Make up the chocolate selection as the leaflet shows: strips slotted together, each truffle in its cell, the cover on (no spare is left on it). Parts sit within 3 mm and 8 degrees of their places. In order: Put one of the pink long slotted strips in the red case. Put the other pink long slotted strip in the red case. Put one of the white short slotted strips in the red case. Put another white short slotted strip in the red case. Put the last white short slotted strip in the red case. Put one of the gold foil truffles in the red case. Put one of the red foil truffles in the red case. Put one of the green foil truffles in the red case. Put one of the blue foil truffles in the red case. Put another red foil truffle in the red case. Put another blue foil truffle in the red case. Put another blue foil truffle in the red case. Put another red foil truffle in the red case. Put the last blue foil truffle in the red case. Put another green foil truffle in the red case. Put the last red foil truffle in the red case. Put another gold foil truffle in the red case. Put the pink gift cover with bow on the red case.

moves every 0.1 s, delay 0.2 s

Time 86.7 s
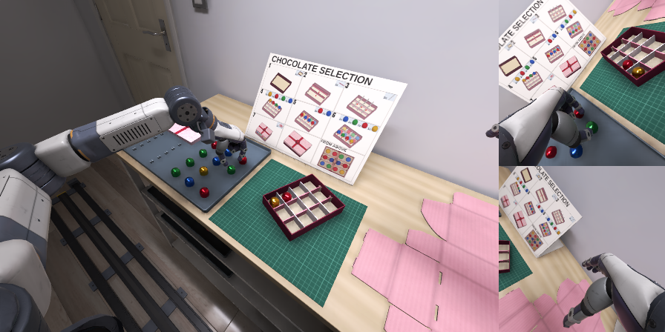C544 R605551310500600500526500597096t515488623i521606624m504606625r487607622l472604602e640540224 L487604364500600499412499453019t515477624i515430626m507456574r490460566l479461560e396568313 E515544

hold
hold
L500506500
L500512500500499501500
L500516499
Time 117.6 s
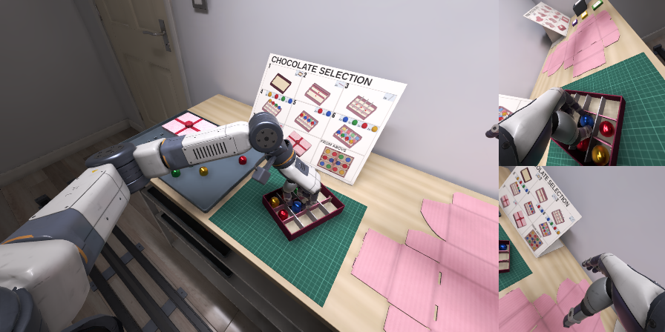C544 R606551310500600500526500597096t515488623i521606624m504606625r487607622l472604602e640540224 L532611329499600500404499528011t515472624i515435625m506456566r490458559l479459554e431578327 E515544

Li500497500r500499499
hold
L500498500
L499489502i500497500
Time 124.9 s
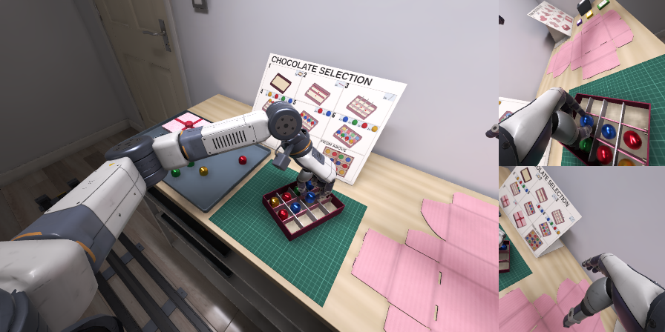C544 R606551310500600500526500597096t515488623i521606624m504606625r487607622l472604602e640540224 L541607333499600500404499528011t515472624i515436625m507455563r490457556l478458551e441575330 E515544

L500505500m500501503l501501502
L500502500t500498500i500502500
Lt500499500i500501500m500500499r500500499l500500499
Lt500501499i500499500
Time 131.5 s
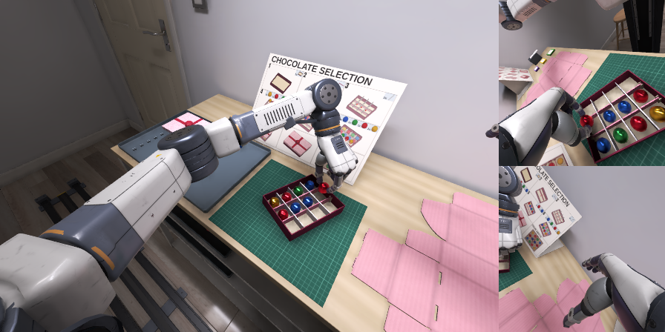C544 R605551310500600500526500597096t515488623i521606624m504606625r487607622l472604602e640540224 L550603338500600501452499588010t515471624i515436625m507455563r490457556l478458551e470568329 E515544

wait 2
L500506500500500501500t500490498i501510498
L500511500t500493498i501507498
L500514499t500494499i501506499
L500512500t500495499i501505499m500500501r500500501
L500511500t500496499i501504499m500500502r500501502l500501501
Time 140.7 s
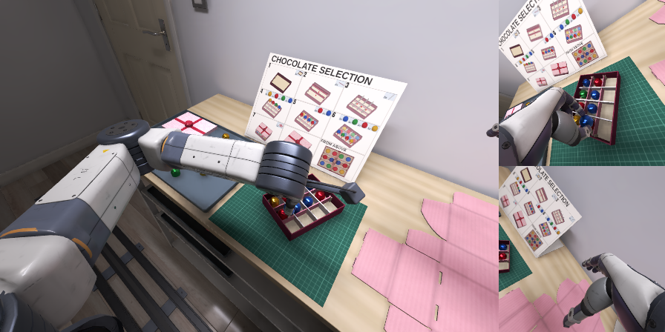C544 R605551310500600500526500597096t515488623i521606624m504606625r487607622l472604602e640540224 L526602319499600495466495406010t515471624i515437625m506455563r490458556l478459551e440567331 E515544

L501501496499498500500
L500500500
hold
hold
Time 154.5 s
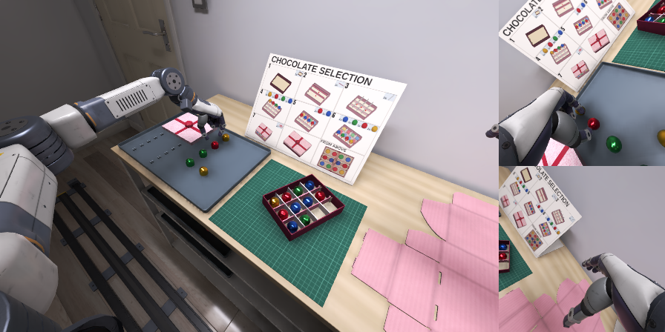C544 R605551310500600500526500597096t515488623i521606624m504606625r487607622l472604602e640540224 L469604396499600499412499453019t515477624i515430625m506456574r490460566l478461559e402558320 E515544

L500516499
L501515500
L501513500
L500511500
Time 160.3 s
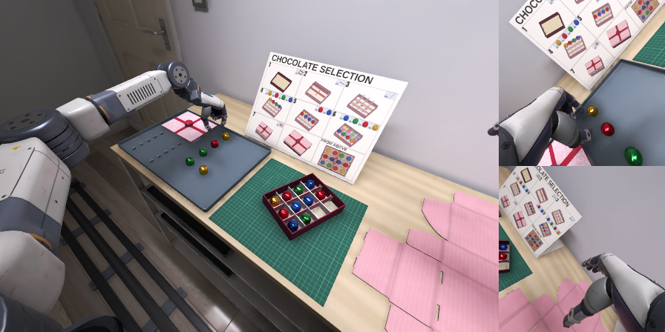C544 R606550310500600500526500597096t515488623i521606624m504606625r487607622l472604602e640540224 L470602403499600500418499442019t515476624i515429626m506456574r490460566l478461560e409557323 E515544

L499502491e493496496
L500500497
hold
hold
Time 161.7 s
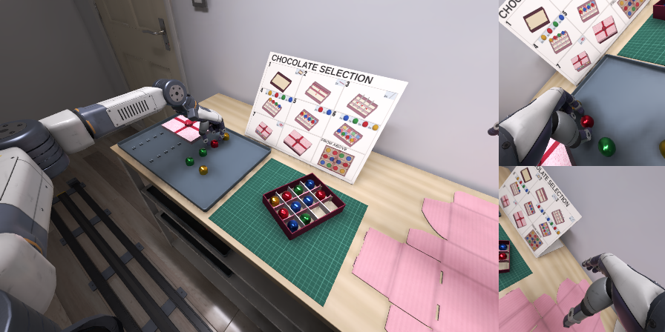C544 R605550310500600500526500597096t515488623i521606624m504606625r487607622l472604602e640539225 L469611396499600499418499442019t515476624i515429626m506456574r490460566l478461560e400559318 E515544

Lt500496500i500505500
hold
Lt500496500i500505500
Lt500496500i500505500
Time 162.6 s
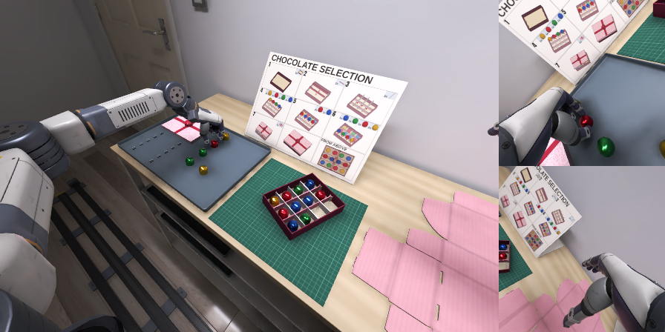C544 R605550310500600500526500597096t515488623i521606624m504606625r487607622l472604602e640539225 L469611396499600499418499442012t515472625i515435626m506456574r490460566l478461560e400559318 E515544

L501490500t501485496i502513496m500500497r500500497
L503479497m500500497r500500497l501500497
L513471489500501500500m500500497
L524471478m500500497r500500497l500499498
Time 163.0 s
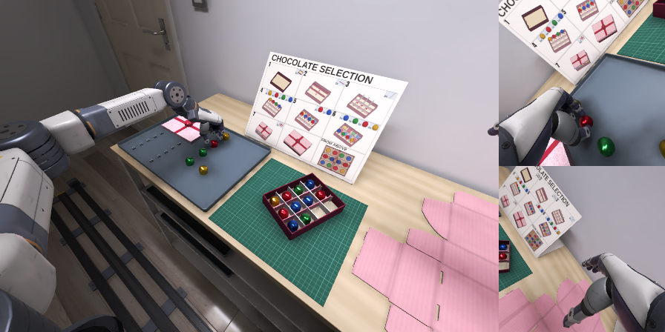C544 R606550310500600500526500597096t515488623i521606624m504606625r487607622l472604602e640539224 L469610396499600499418499442010t515471624i515437625m507456571r490460563l479461557e401559318 E515544

L534478468500502500500m500500497l500500498
L539489463500502500500e501492501
L542498461500502500500m500500497r500499497l500499498e504493503
L543501460e508496505
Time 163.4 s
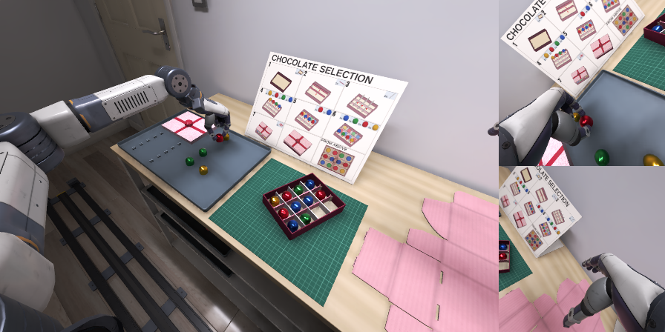C544 R606550310500600500526500597096t515488623i521606624m504606625r487607622l472604602e640539225 L477600388499600500418499443010t515471624i515437625m507456567r490460560l479460554e400555318 E515544

L543502459499502500500e510496507
L543501460499502499500m500499498r500499498l500499499
L543502460500502500500
L543502460500502500500
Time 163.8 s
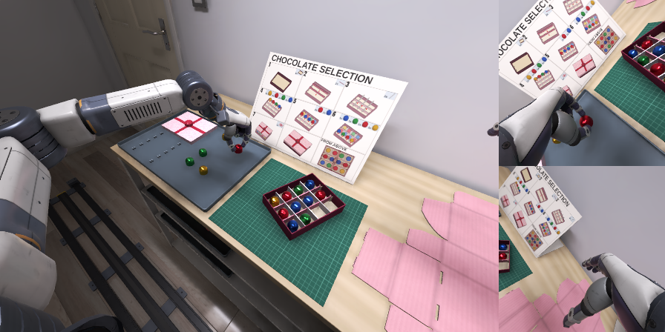C544 R606550310500600500526500597096t515488623i521606624m504606625r487607622l472604602e640539224 L494599372499600500416499445010t515471624i515437625m507456564r490459557l478459552e402553320 E515544

L543502460500502500500r499498499
L543502460499502499500
L543502460500502500500e531498514
L543501460500502500500e535497514
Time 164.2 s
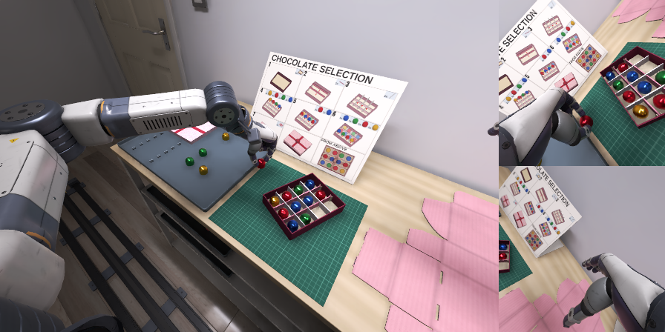C544 R606550310500600500526500597096t515488623i521606624m504606625r487607622l472604602e640539225 L511600357499600500415499448010t515471624i515437625m507455563r490458556l478459551e411553324 E515544

L543501460500502500500e539498513
L542502461500502500500e540499511
L540502462500502500500e543499509
L537501465500502500500e539500507
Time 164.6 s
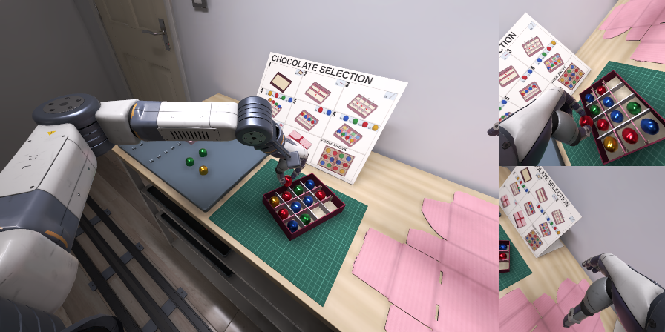C544 R605550310500600500526500597096t515488623i521606624m504606625r487607622l472604602e640540225 L529601341499600499413499450010t515471624i515437625m507455563r489457556l478458551e425552330 E515544

L529501472e534500504
L520501481500501499500
L510501491
hold
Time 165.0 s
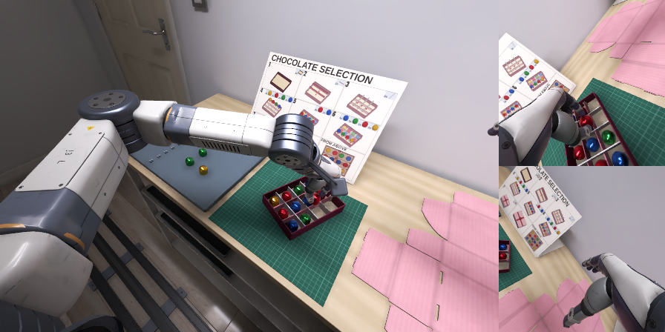C544 R605550310500600500526500597096t515488623i521606624m504606625r487607622l472604602e640539225 L543601327499600500412499452010t515471624i515437625m507455563r489457556l478458551e440552333 E515544

hold
hold
hold
hold
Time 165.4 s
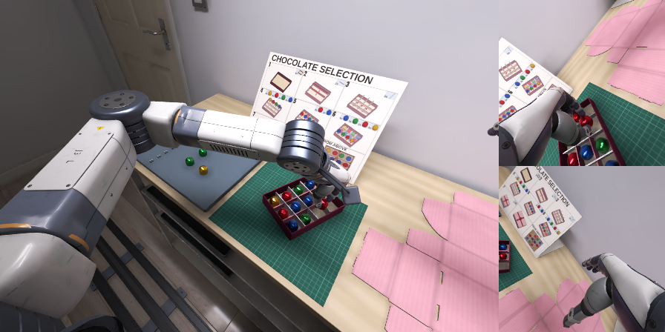C544 R605550310500600500526500597096t515488623i521606624m504606625r487607622l472604602e640539224 L546602324499600500412499452010t515471624i515437625m507455563r489457556l478458551e443552333 E515544

hold
L500506500t501489497i501510498
L501512500500500501500t501492498i501507499
L501514500t501494499i501506499
L501512500t501495499i501506499m500500501r500501501
L500510500t501496499i501505499m500501502r500501502l501501501
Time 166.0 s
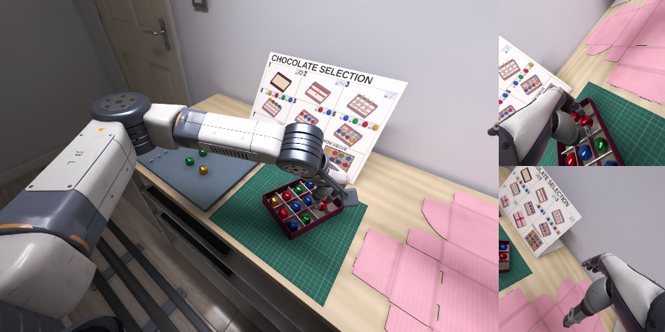C544 R606550310500600500526500597096t515488623i521606624m504606625r487607622l472604602e640539225 L546604324499600500412499452010t515471624i515436626m507455563r489457556l478458551e444553333 E515544

L499509500i500504499m500501503r500501503l501501502
Lt500497499m500501504r500501503l501501503
L500503500i500503499m500500502l500500501
Lt500499500i500501500m500500499r500500499l500500499
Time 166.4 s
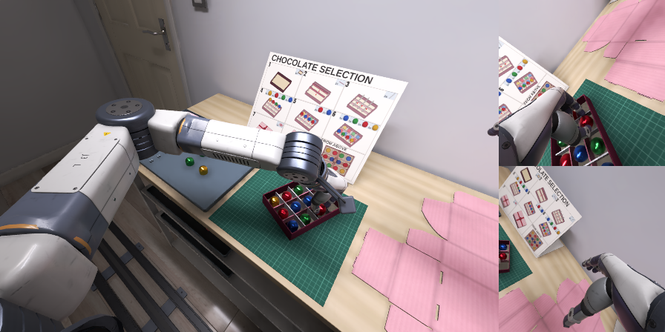C544 R606550310500600500526500597096t515488623i521606624m504606625r487607622l472604602e640540224 L546608324499600500412499453011t516472624i515435626m507456564r490458558l479459552e444556333 E515544

Lt500501500i500499500
Lt500503500i500497500
Lt500503500i500496500
hold
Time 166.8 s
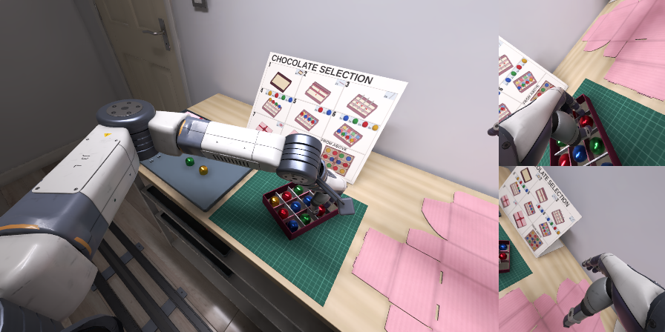C544 R606550310500600500526500597096t515488623i521606624m504606625r487607622l472604602e640540225 L546609324499600500412499452012t516473624i515435626m507456565r490458558l478459553e444556333 E515544

L500499500t501500500
L498490501t500499500i500497500
L494481504500501500500t500501500i500496500m500500502r500500501l500500501
L480477510500503499500i500498500m500500505r500500503l500500503
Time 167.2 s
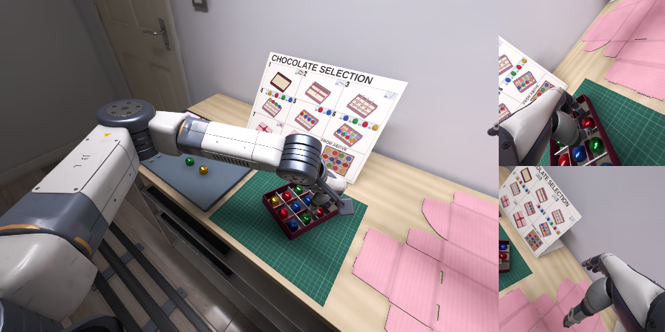C544 R606550310500600500526500597096t515488623i521606624m504606625r487607622l472604602e640540225 L546609324499600500412499452016t516475624i515432626m507456565r490458558l478460552e444556333 E515544

L466480516500505499500t499502500m499500506r500500504l500501503e459488496
L455487521500506498500i500501500m499500506r500500504l500500502e447493491
L451494523500506498500m500500505r500500503l501502503e443498487
L449501524500507498500m500500502e443503483
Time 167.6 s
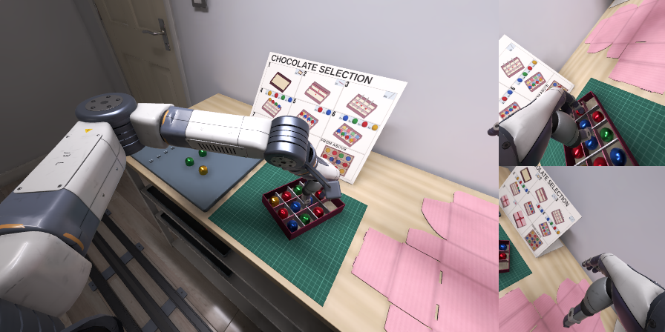C544 R605551310500600500526500597096t515488623i521606624m504606625r487607622l472604602e640540224 L539601328499600500410499456018t516476624i515429626m507456569r490458560l478460555e435553332 E515544

L450502524500507498500m500500502r500500502l501501503
L450502524500507499500
L450503524500507499500r500500502
L449503525500507498500r500501501l500500501
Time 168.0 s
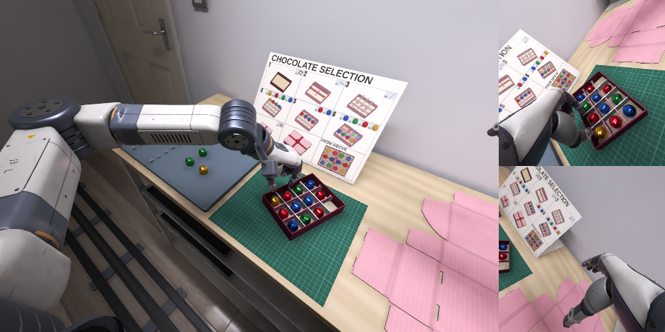C544 R605551310500600500526500597096t515488623i521606624m504606625r487607622l472604602e640540224 L519600337503600500407502464018t515476624i515429626m506457573r490458564l479462558e412553325 E515544

L449504524500507498500r500501501
L450503524501507499500
L450503524501507499500r500501501e473501477
L450503524501507499500
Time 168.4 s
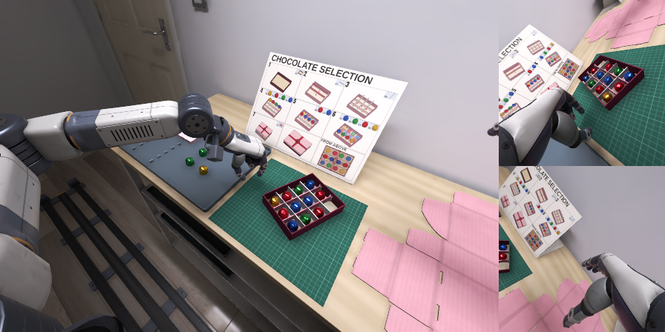C544 R606550310500600500526500597096t515488623i521606624m504606625r487607622l472604602e640540224 L499601347505600500404505473018t515476624i515429626m506457574r490459565l479462559e396555315 E515544

L450503524501507498500
L452503523501507498500
L456503520500506499500
L467502515500505500500
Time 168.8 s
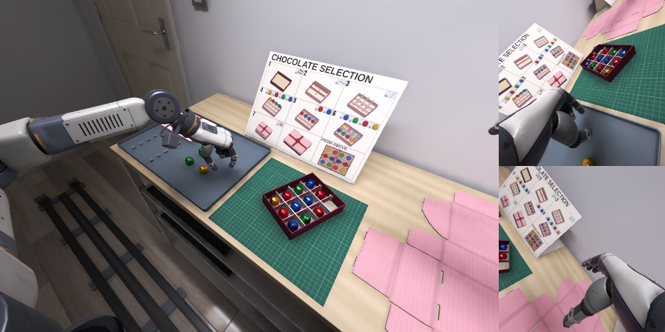C544 R605550310500600500526500597096t515488623i521606624m504606625r487607622l472604602e640539225 L479601356507600501402508482018t515476624i515429626m506457574r490460566l478462559e386556306 E515544

L478501511500503500500
L490501506
L496500502
hold
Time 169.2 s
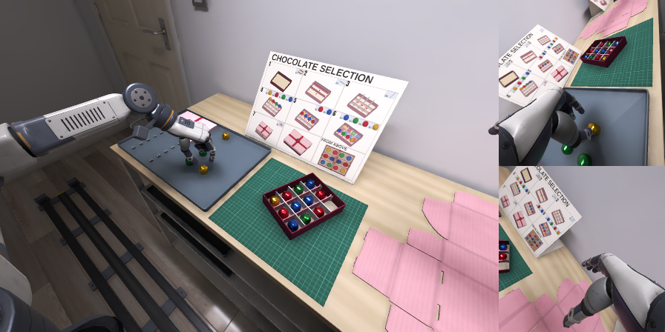C544 R606550310500600500526500597096t515488623i521606624m504606625r487607622l472604602e640539225 L465602363509600501401509489018t515476624i515429626m506457574r490460566l478462559e383557302 E515544

hold
hold
L500507500501500500500
L500514499
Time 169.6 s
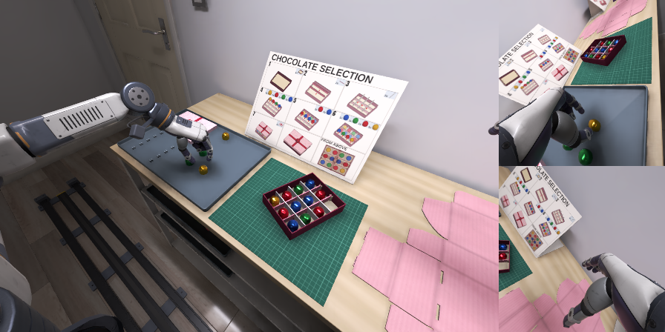C544 R606550310500600500526500597096t515488623i521606624m504606625r487607622l472604602e640539225 L464602363509600501401509489018t515476624i515429626m506457574r490460566l478462559e382557302 E515544

L500517499e500500500
L500516499e501501501
L500513500
L500512500
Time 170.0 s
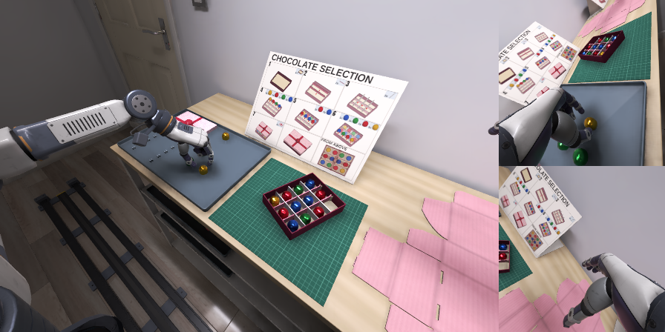C544 R605550310500600500526500597096t515488623i521606624m504606625r487607622l472604602e640539225 L464607363509600501401509490018t515476624i515429626m506457574r490460566l478462559e382558302 E515544

L500506500
hold
hold
L500500500t500495500i500506500
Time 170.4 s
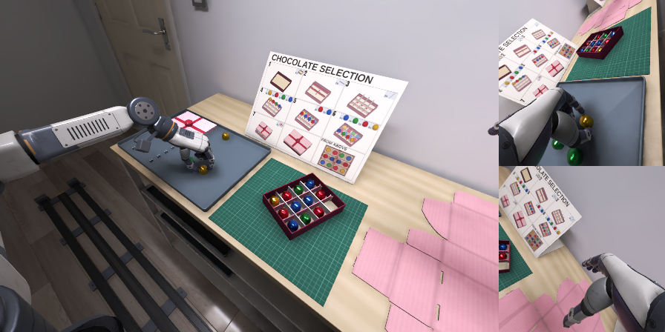C544 R606550310500600500526500597096t515488623i521606624m504606625r487607622l472604602e640539225 L464611363509600501401509489018t515476624i515429626m506457574r490460566l478462559e382559302 E515544

hold
Li500507500
Lt500496500i501507499
Lt500497499
Lt500491498i501510497m500500498r500500497l500499498
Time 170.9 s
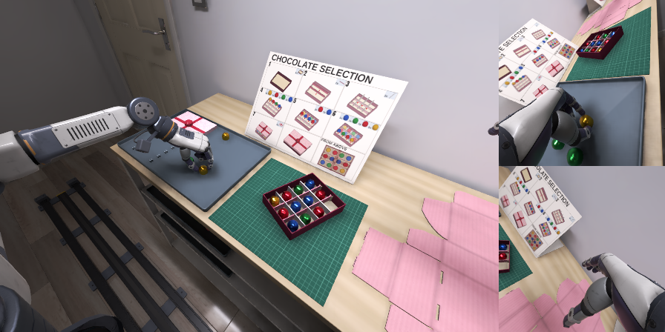C544 R606550310500600500526500597096t515488623i521606624m504606625r487607622l472604602e640539225 L464611363509600501401509489012t515473624i515434626m506457574r490460566l478462559e382559302 E515544

Lt501486496i502514495m500500497l501499497
Lt501485496m500500497r500500497
L500498500t502484496i502514496m500500497r500500497l501499498
L501489500m500500497r500500497l501499498
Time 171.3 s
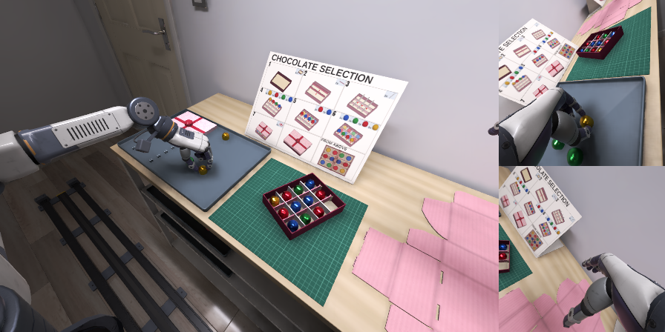C544 R606550310500600500526500597096t515488623i521606624m504606625r487607622l472604602e640539225 L464611363509600501401509489011t515472624i515437625m506457572r490460564l478461558e382559302 E515544

L504479499500501500500m500500497l500500498
L517472494500503500500m500500497r500500497l500500498
L532472488500504500500
L546480483500506500500m500500497r500499497l500499498
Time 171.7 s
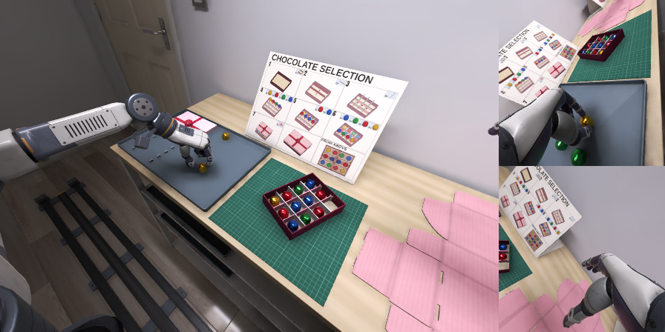C544 R606550310500600500526500597096t515488623i521606624m504606625r487607622l472604602e640539225 L464607363509600501401509490010t515472624i515437626m506456569r490460561l479460555e382558302 E515544

L553490480500506500500e521495522
L555498479500507500500m500500497r500499498l500499498
L556500479500507500500
L556502479500507500500
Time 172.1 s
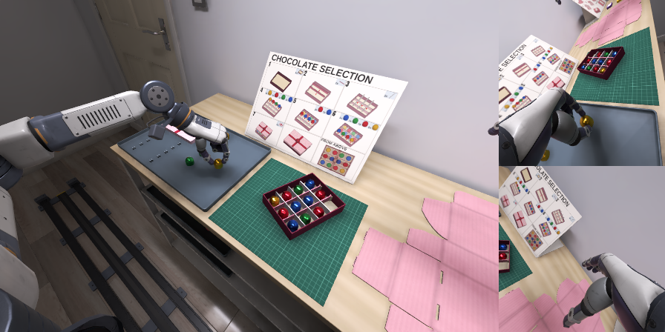C544 R606550310500600500526500597096t515488623i521606624m504606625r487607622l472604602e640539225 L480599357509600501400509497010t515471624i515437626m507456565r490459558l478459553e388557309 E515544

L556502479500507500500m500499499r500499499l500499499e535500525
L556502479500507499500e538500524
L556501479500507499500e541499523
L556503479500507500500r499499499e546501522
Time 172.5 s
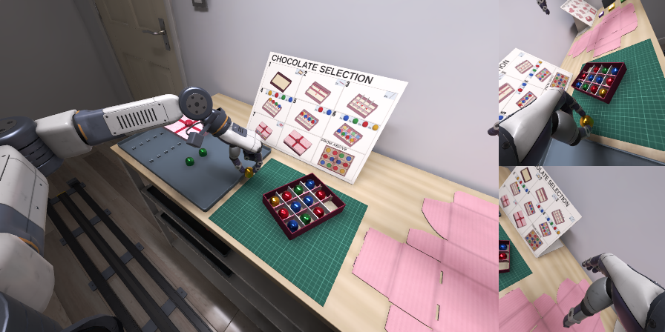C544 R606550310500600500526500597096t515488623i521606624m504606625r487607622l472604602e640539225 L503600348508600500401508507010t515471624i515437626m507456563r490459557l478459551e401557319 E515544

L556502479500507500500e546501519
L556502479500507499500e550499517
L555502479500507499500
L553502480500506500500
